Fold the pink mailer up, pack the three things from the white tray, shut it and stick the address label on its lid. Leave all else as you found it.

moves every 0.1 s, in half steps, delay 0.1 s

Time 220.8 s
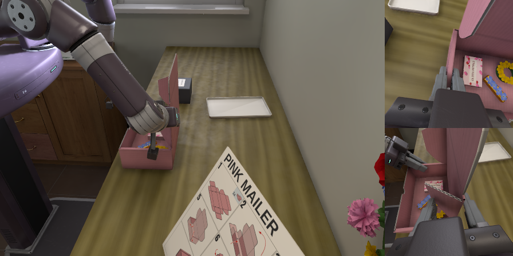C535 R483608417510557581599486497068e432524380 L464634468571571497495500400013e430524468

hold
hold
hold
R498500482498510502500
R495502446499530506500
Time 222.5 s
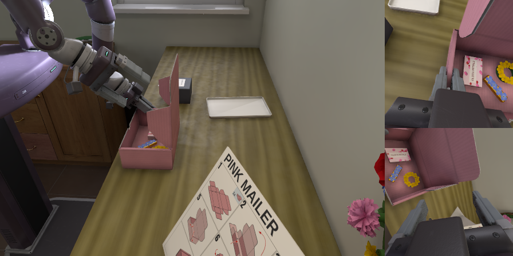C535 R465579408571568517570430488092e387481398 L464634468571571496495500400013e430524468

R538456572496494511500
R551464579501490516500
R557472576503492516500
R559508555502494512500
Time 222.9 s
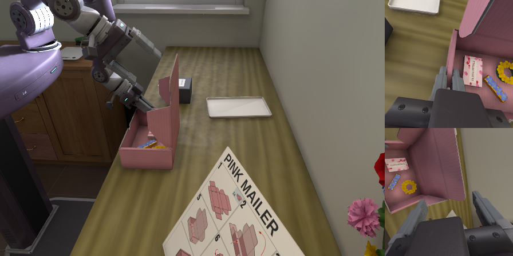C535 R473569422566574514575434494092e385479404 L464634468571571497495500400013e430524468

R559550528499498506500
R553566509
R543560501
R526538497
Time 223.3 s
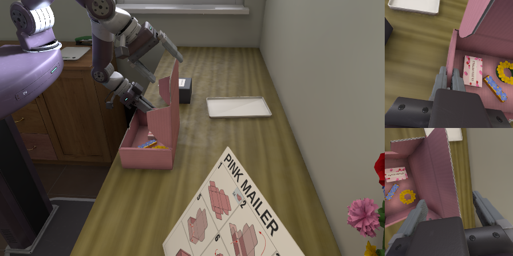C535 R485577430561578515579439496092e399486408 L464634468571571496495500400013e430524468

hold
R499502496
hold
hold
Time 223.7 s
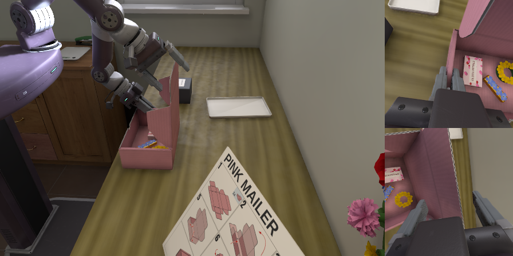C535 R488581430561577515579438496092e403490409 L464634468571571496495500400013e430524468

hold
R500500500
R498500500500500498460
R494506499501500494460
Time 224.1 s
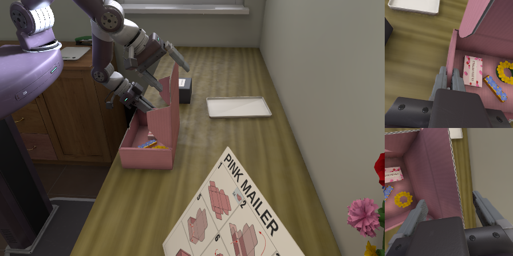C535 R488582430562577515579438496092e403490409 L464634468571571496495500400013e430524468

R490514500502498489460
R485518499502498489460
R483524497502498491460
R485532497500498492500
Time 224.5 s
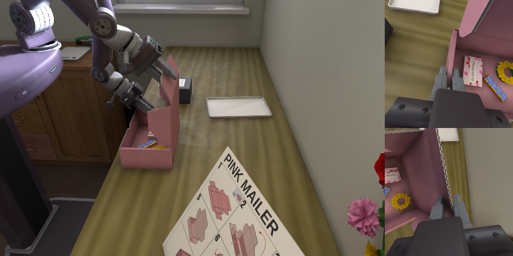C535 R486584430567572517574433496011e402490409 L464634468571571496495500400013e430524468

R491524498500500492500 L498510500500500500500
R494512499501500496497
hold
hold
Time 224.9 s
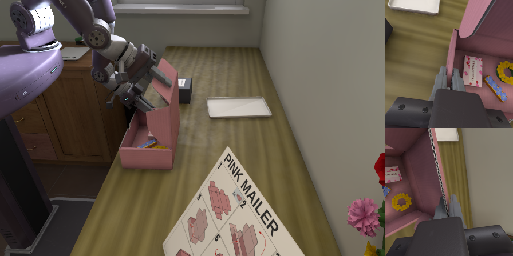C535 R484587429570569517571429496008e402492409 L464634469571571496495500400013e430524468

R500506500502496471500
R498508500504492442500
R496508501502490432500
R496510499502492430504
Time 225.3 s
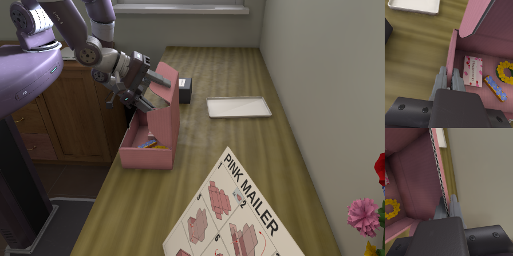C535 R484588430585548521550413498008e404496410 L464634469571571496495500400013e430524468

R498510498499494429500
R497512496497496429497
R498510498498500431500
R496510499497502435500
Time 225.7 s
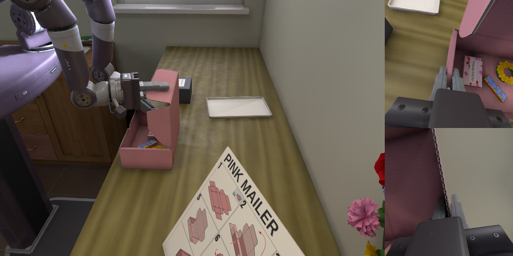C535 R484590430597501524501400500012e415518412 L464634469571571496495500400013e430524468

R494508499497500458500
hold
hold
hold
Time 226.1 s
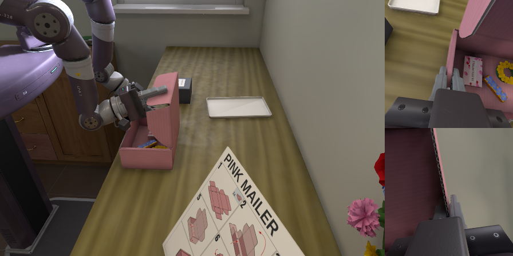C535 R483591430594477524476403502009e419536413 L464634468571571496495500400013e430524468

R500500498502500500497
hold
hold
R500496500500500498503
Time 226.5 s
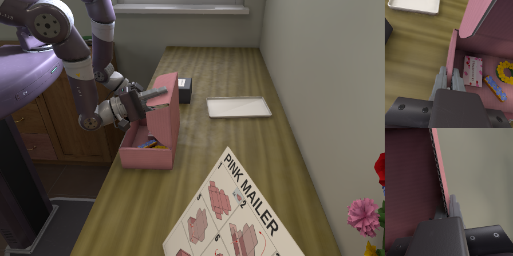C535 R483591430594478524477403501007e419536413 L464634468571571496495500400013e430524468

hold
R500498500500500502510
R502496500502500530500
R504490499503498565500
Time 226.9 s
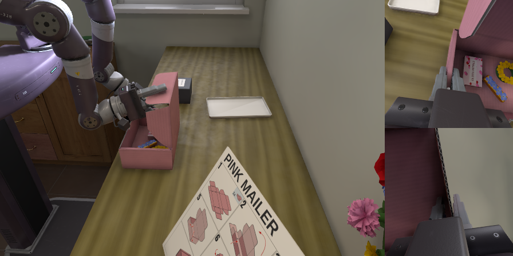C535 R483591430595481524481402501020e419535413 L464634468571571496495500400013e430524468

R502488500505500583500
R502490500504504587500
R504490501500508588500
R500488500497510584500
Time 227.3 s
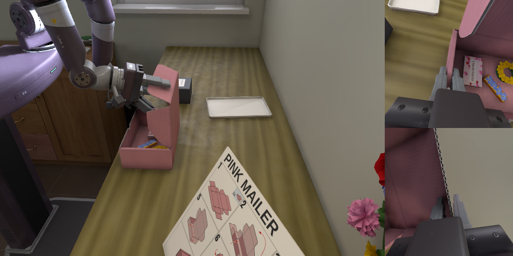C535 R484589430592531523532405498020e409506411 L464634468571571496495500400013e430524468

R474468501499506555500
R445446501
R431440504501498504500
R436444505502496502500
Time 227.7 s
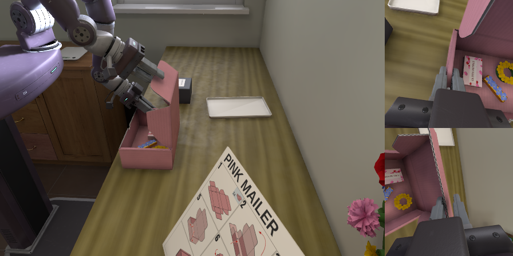C535 R476580430574565520567426495020e396488408 L464634468571571496495500400013e430524468

R460464504
hold
R500502502
hold
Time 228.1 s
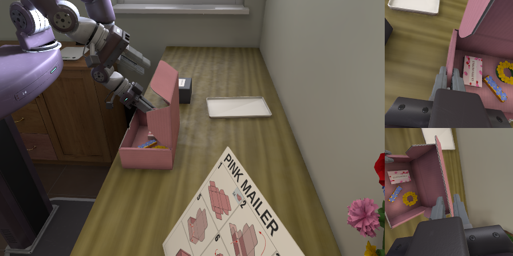C535 R469574430573565521567426496020e385482406 L464634468571571496495500400013e430524468

hold
hold
hold
R500500500
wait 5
R522484499497502507540
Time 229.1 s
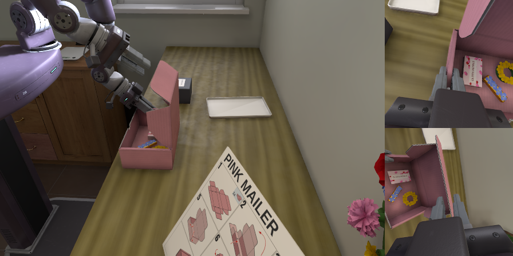C535 R469574430573565521567426496020e385482406 L464634468571571496495500400013e430524468

R547470498497504515540
R554476495494506522540
R550490496493506526517
R545506499494506532500
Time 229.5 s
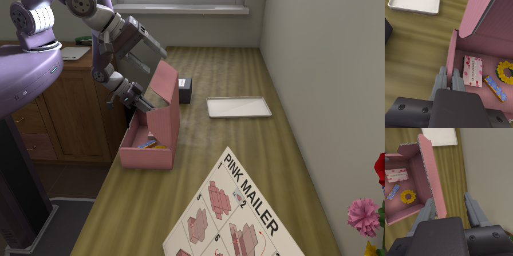C535 R478570429565574517576435496060e388482406 L464634468571571496495500400013e430524468

R540524498494506538500
R522534497494506538500
R494536499496504529500
R472534502496502519500
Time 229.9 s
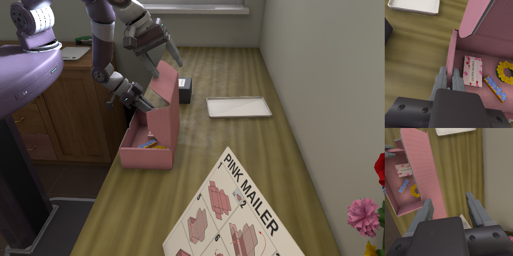C535 R485575429542590511591458495067e401487409 L464634468571571496495500400013e430524468

R464534502497502515500
R464536502497502515500
R466538503497500515500
R468540503497500515500
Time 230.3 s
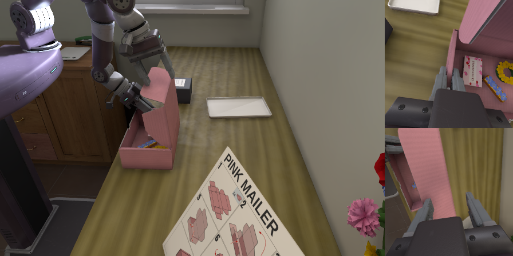C535 R478583429531595508595469494067e404489410 L464634468571571496495500400013e430524468

R472540504497502515500
R478542503497502515500
R480544502497500515500
R480548502497500515500
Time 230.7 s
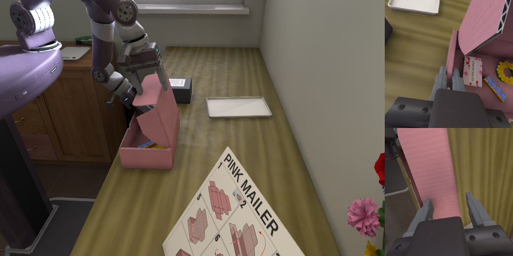C535 R472592430520598505598481494067e407492412 L464634468571571496495500400013e430524468

R482548502497502515500
R484548501495502515500
R484548501494500518500
R486548503494500522500
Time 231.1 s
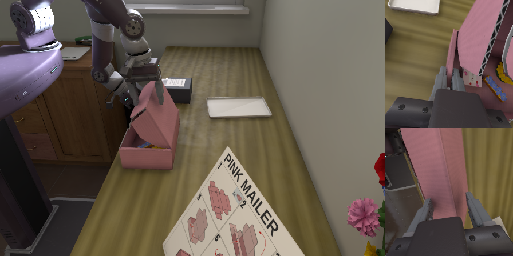C535 R468602430507600502600493494067e413498414 L464634468571571496495500400013e430524468

R490550502493500524500
R494540501494500520500
hold
hold
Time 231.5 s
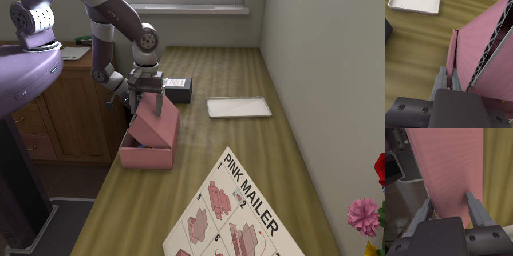C535 R465611430490599497599510494068e421508417 L464634468571570496495500400013e430524468

R506504501500500498497
R506504501500500498496
R506504501501500496509
hold
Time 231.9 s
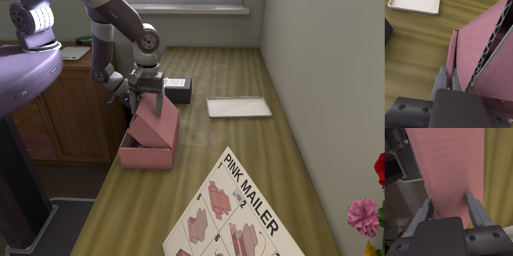C535 R465611430490599497599510494067e421508417 L464634468571570496495500400013e430524468

hold
L502500500500500500500
hold
hold
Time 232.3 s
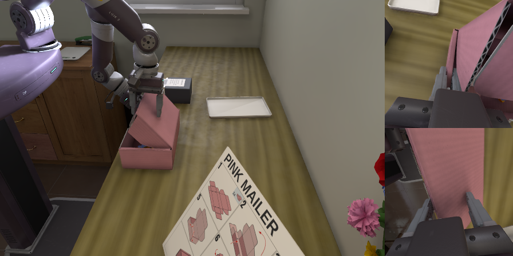C535 R465611430490599498599510494068e421508417 L464634468571571496495500400013e430524468

hold
L500500500
hold
hold
hold
L500500500500500500517
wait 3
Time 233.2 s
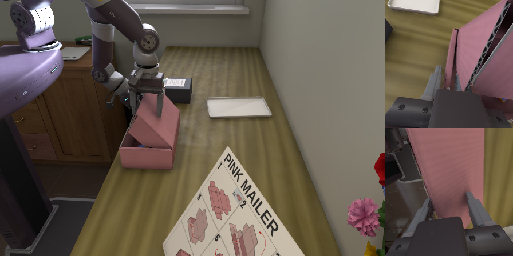C535 R465611430490600498599509494068e421508417 L465634468571571496495500400030e430524468

L498498500
L482478502
L458446503
L445430512508510498500
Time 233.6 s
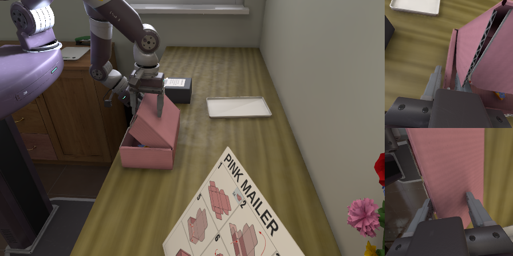C535 R466611430491600498599509494068e421508417 L462630469571571496495500400030e429522468

L447430521518526496500
R496510501502500489500 L458440535527538492500
R490520502507502476500 L469454547536546488500
R486526503510500469500 L478468562542548485500
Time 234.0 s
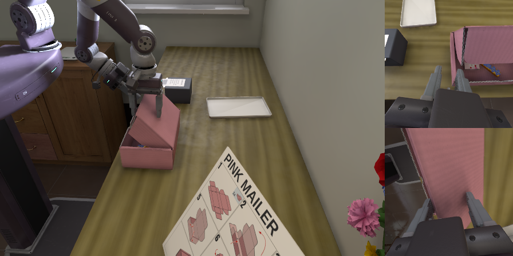C535 R465612430497600499600503494068e420507417 L452616474572569491474515405030e422509474

R486526501510500469500 L486478579545544482500
R490518500508500478500 L491488565536530484500
L496496529517512492500
hold
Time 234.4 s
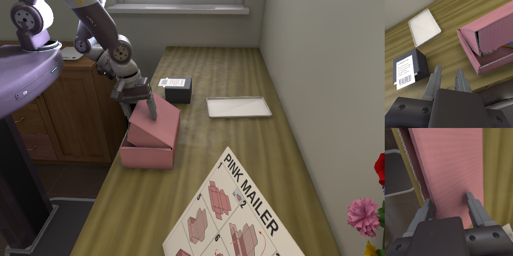C535 R462617431516599505599485494067e414503416 L449612488577563489453543423030e423509494

L502498498500500500500
L500498498
hold
R500506498503500493500 L500498527515508495500
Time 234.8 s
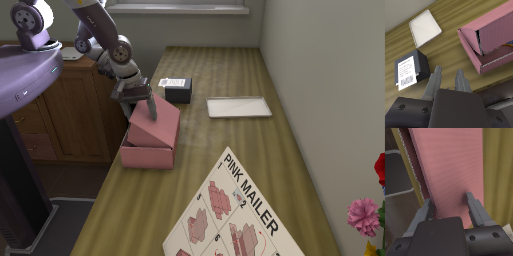C535 R462617431515599505599485494067e414503416 L449612488577563489453544424030e423509496

R494512501505500485500 L503496571538522486500
R490516502506500480500 L502496598551530479500
R492520502507498476500 L499494602555528478500
R494522501507498476500 L496494599559526479500
